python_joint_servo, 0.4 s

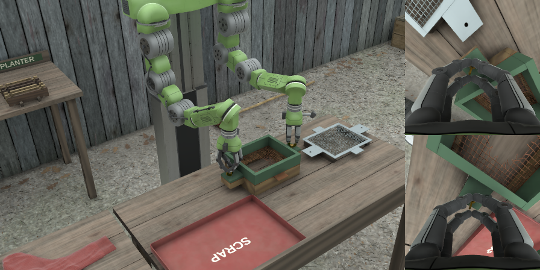R joints -8 0 38 79 106 163 82, 499 -138 108, 0 0 -100, 84 54 0, 0, tips 18 -6 146, 18 7 146, -18 5 145, -18 -8 146. L joints 0 -19 84 38 133 129 -87, 498 199 107, 0 0 -100, 76 -64 -1, 0, tips 18 5 146, 18 -8 146, -18 -8 146, -18 5 146. Torso joints 759. Base. Camera 1678 -981 1150, -73 45 -52, 55 83 -5
right.servo_j([-0.145, 0.007, 0.668, 1.387, 1.850, 2.852, 1.425])
right.gripper.move(0.000)
right.move_thumb(0.018, -0.006, 0.146)
right.move_index(0.018, 0.007, 0.146)
right.move_middle(-0.018, 0.005, 0.145)
right.move_ring(-0.018, -0.008, 0.146)
left.servo_j([0.000, -0.340, 1.467, 0.667, 2.327, 2.253, -1.511])
left.gripper.move(0.000)
left.move_thumb(0.018, 0.005, 0.146)
left.move_index(0.018, -0.008, 0.146)
left.move_middle(-0.018, -0.008, 0.146)
left.move_ring(-0.018, 0.005, 0.146)
torso.move(0.759)
base.move(0.000, 0.000, 0.000)

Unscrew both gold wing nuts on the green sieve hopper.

right.servo_j([-0.141, 0.017, 0.654, 1.399, 1.821, 2.890, 2.357])
right.move_thumb(0.018, -0.003, 0.145)
right.move_index(0.018, 0.003, 0.144)
right.move_middle(-0.018, 0.001, 0.144)
right.move_ring(-0.018, -0.005, 0.144)
left.servo_j([0.000, -0.358, 1.518, 0.622, 2.343, 2.228, -2.461])
left.move_thumb(0.018, 0.002, 0.145)
left.move_index(0.018, -0.005, 0.145)
left.move_middle(-0.018, -0.005, 0.145)
left.move_ring(-0.018, 0.001, 0.144)
torso.move(0.756)
